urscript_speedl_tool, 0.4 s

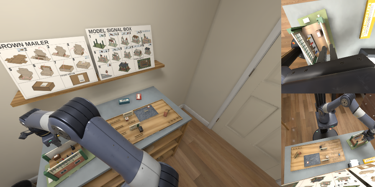R -468 594 295, 0 100 0, -65 0 76, 13. Base. Camera 755, 0 62 79, 100 0 0

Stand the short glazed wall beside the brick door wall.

speedl(in_tool([-0.154, 0.005, -0.009, 0.00, 0.00, 0.05]), a=5)
rq_move(218)
set_base([0.000, 0.000, 0.000])
